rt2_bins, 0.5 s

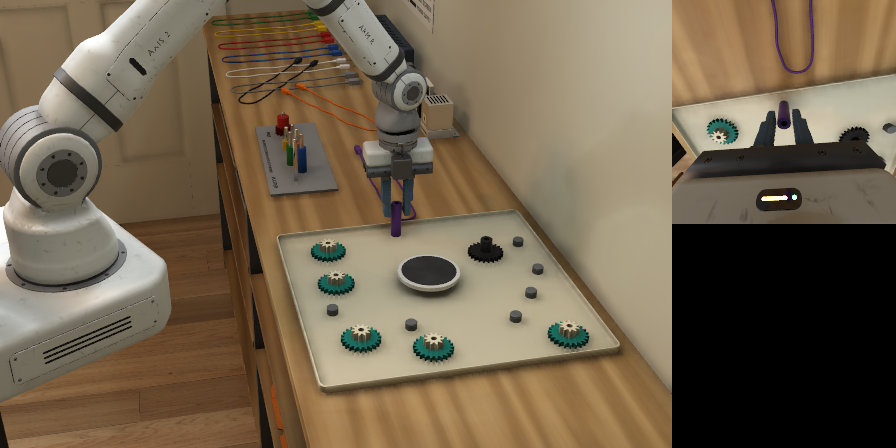R 619 -81 57, 1 0 -100, 85 -53 0, 23. Base. Camera -367 -1116 837, 55 67 -49, 77 -64 -1

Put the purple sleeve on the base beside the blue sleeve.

0 128 134 142 128 128 129 233 128 128 128
